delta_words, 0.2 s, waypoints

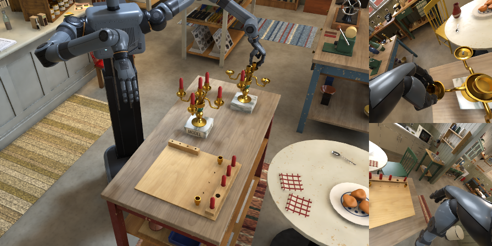R -225 781 1172, 0 100 0, 30 0 -95, 96, tips 17 -13 122, 29 106 123, 6 107 125, -18 107 121. L 412 966 1743, -29 96 -3, -96 -29 1, 19, tips 17 -29 123, 25 -69 125, 6 -61 123, -14 -43 56. Base. Camera 1205, 0 63 78, 100 0 0

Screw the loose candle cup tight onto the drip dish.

R near 1t500500500 L left 2 near 2 tipleft 1 open 1t500501500i500499500m500499500r500500500 B500500500
